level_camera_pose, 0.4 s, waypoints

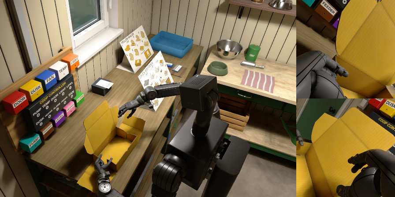R -60 1030 1056, -26 95 -19, -91 -31 -28, 42, tips 13 36 104, 19 98 100, 4 85 100, -11 76 96, -21 65 84. L -167 1142 831, 39 9 92, 92 1 -39, 36, tips 20 -7 106, 15 -72 108, 5 -38 53, -8 -37 47, -18 -35 43. Base. Camera 1210, 4 64 77, 100 -6 0
R485758514474595481409469472042t500500500i500500500m500500500r500500500l500500500 L458785458539509592592501461036t500500500i500500500m500500500r500500500l500500500 B500500500

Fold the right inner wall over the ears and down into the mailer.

R501760537480596482421473445046i500502499m500508502r500507503l499506502 L458786458539509592592500461035t494499500i498497499r500501501
